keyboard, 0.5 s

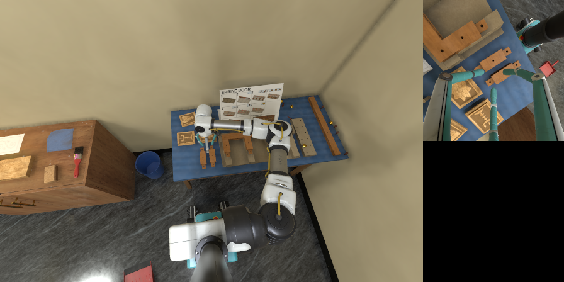R -28 1047 461, 5 98 -18, -82 -6 -56, 53, tips 0 -33 200, 28 16 200, -28 17 199. Base. Camera 1157, 0 90 43, 100 0 0

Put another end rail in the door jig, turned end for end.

> a27 f27 s6 k1 q34 j7
